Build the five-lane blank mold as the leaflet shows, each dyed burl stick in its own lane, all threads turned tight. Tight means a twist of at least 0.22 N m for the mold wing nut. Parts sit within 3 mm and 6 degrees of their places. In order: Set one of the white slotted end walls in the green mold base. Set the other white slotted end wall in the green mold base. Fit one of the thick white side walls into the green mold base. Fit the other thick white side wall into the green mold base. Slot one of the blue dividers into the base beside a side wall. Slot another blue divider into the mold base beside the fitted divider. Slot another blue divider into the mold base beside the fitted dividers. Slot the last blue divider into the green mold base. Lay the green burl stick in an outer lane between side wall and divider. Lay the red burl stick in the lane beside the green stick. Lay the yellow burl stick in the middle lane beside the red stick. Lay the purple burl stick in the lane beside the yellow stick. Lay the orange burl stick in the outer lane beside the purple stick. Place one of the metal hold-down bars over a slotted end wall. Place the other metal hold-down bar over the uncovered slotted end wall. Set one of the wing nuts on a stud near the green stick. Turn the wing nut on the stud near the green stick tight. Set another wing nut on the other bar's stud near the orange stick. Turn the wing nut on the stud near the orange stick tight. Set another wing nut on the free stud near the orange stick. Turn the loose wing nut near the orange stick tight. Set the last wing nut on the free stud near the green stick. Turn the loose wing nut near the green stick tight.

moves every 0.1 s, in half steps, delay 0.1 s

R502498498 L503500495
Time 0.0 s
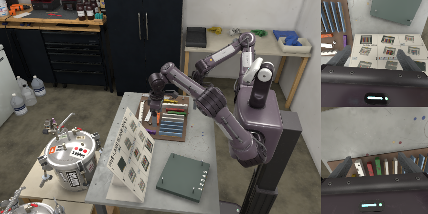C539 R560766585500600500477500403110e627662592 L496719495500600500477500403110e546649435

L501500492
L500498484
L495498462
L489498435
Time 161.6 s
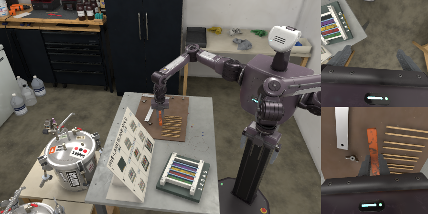C539 R501781567500600500600500508018e554688613 L592698415500600500575500433110e666626438

R553470361500454500500
R554474357500454500500
R554478359500454500500
R554478357500454498500e434484392
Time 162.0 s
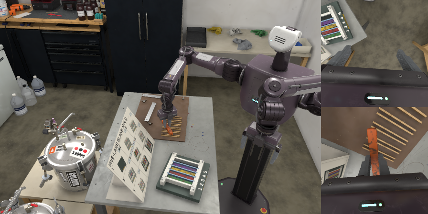C539 R512775537500600500591500541018e541686601 L592698414500600500575500433110e666626438

R554478357498454498500e440478377 Le493500497
R556478356498454500500e452466365
R555484361498454500500e467456355
R549490368500454500500e481462357
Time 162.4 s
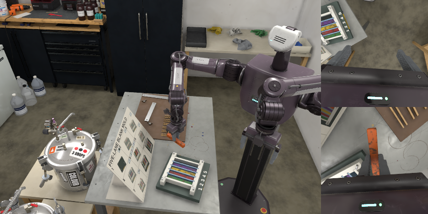C539 R523771505500600500571500571018e528681575 L592698415500600500574500433110e666626437

R544494386500460500500e494480378
R537498410498466500500
R526502440498474500500
R515504467498484500500
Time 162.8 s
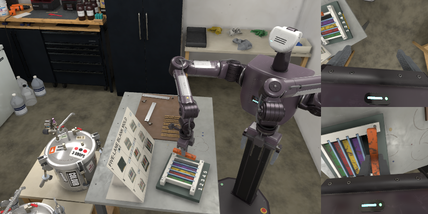C539 R532770479500600501545499589018e526676548 L592698414500600500575500433110e666626438

R508510487
R504518497500498500500
R502520502
R502514500
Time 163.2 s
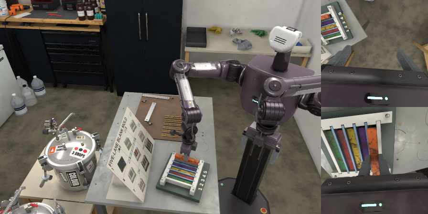C539 R534773474500600500539500592018e527677543 L592697415500600500575500433110e666626438

R502506500
hold
hold
hold
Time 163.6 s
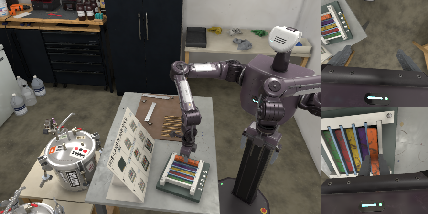C539 R534775474500600500538500592018e527678542 L592698414500600500575500433110e666626438

hold
R502498502
hold
R502498502
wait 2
R502500502
hold
